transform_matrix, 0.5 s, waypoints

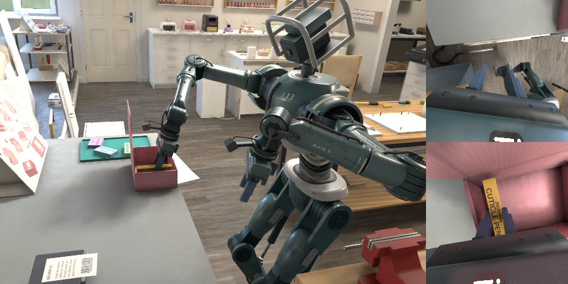R 519 -113 68, 35 1 -94, -2 -100 -1, 23. L 357 333 214, 17 -26 -95, -33 -92 19, 44. Base. Camera 684 1080 688, -28 -88 -39, -96 28 5
right matrix: 0.938 -0.022 0.345 0.519 -0.025 -1.000 0.005 -0.113 0.345 -0.014 -0.939 0.068; gripper: 0.023
left matrix: 0.926 -0.335 0.172 0.357 -0.286 -0.923 -0.255 0.333 0.245 0.187 -0.951 0.214; gripper: 0.044
base: 0.000 0.000 0.000

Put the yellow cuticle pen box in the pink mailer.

right matrix: 0.938 -0.021 0.347 0.519 -0.025 -1.000 0.006 -0.113 0.346 -0.015 -0.938 0.026; gripper: 0.022
left matrix: 0.926 -0.335 0.172 0.358 -0.286 -0.923 -0.256 0.333 0.245 0.187 -0.951 0.214
base: 0.000 0.000 -0.001
